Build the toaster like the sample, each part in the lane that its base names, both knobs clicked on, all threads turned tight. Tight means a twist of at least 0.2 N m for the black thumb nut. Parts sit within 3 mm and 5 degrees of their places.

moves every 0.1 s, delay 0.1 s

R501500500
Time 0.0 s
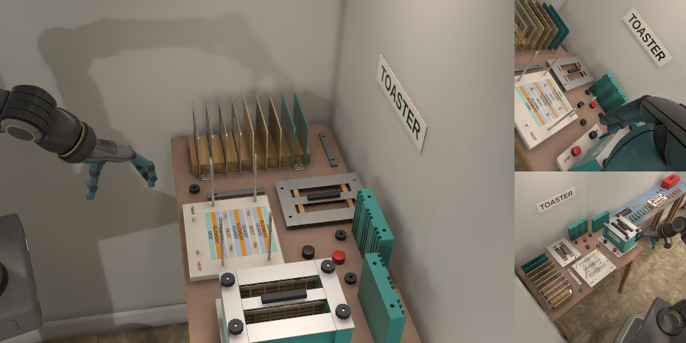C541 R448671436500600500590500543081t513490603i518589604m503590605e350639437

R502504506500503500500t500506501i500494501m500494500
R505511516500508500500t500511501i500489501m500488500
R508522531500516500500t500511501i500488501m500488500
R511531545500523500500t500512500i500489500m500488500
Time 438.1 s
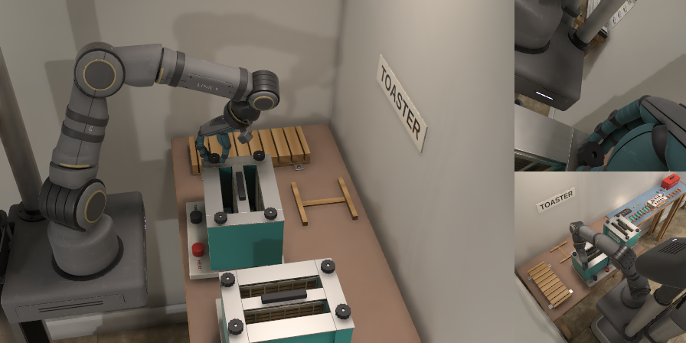C541 R480712506500600500405500531022t513522605i518557606m504556605e432645485

R501500499500510500500t501512496i499489497m500498499
R501500499501521500500
R501499499500540499500t501512497i500489497m500496499
R501499499500558499500
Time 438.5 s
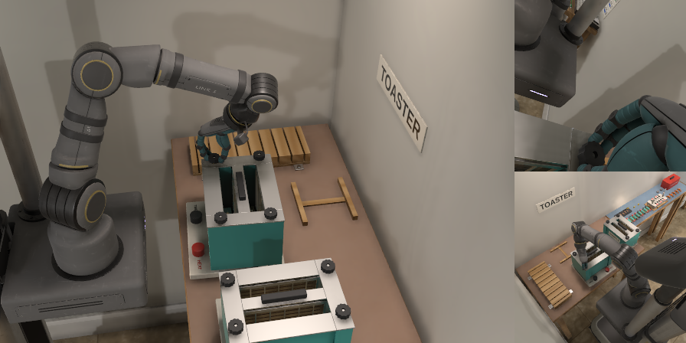C541 R480712506500600500411500546020t512524604i518556605m504556605e430643481

R501499499500569500500t502513497i499488497m500496499
R501500499501573501500t503515496i498487496m500496498
R501500499501574501500t503516495i498486496m500495498
R501500500501575500500
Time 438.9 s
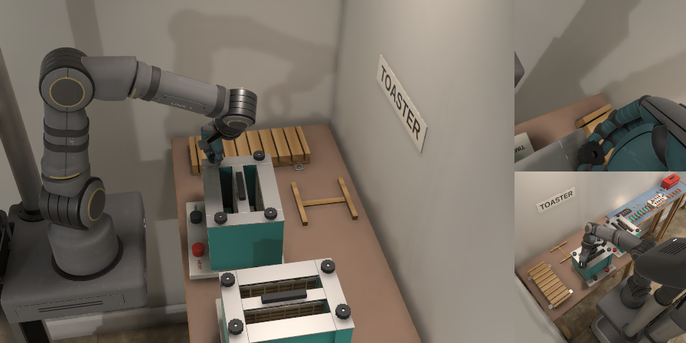C541 R480712506500600499469501595018t512525604i518556605m503555605e420639453

R501499500501575499500
R502499500501575499500
R502499500501573499500
R502499500501572499500
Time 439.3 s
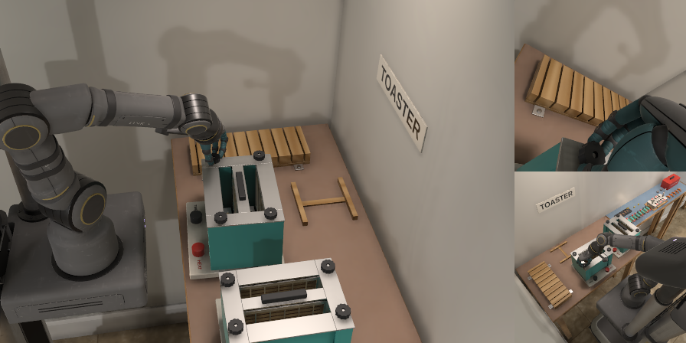C541 R479712506499600500552501585018t513525604i518556606m503555604e403642443

R502499500500571499500
R502500500500572500500
R502500499500573500500
R502500499501574500500
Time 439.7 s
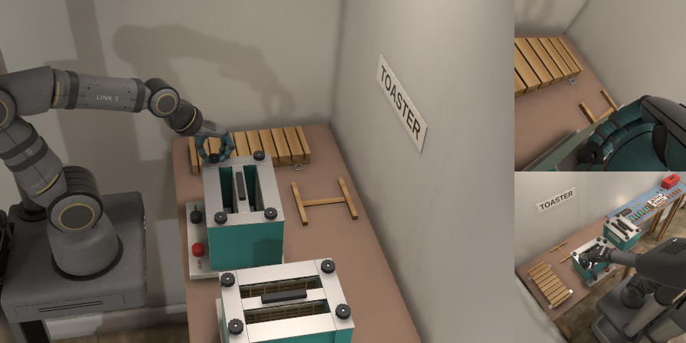C541 R479712506500600499598500519018t513524604i518555606m503554604e389643462

R502500499501575500500
R501500499500574500500
R501500499500570500500
R501499499500564500500t501518494m500498499
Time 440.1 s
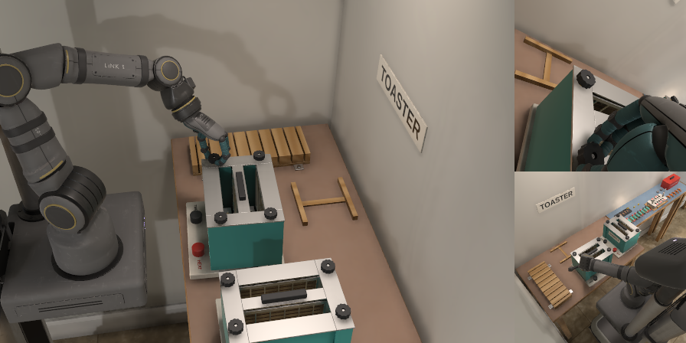C541 R480712506500600500579500438018t513523604i518554605m503554604e398643478

R501498499501563500500e537508541
R500499499501566500500
R500500499501560501500
R500501499501540501500
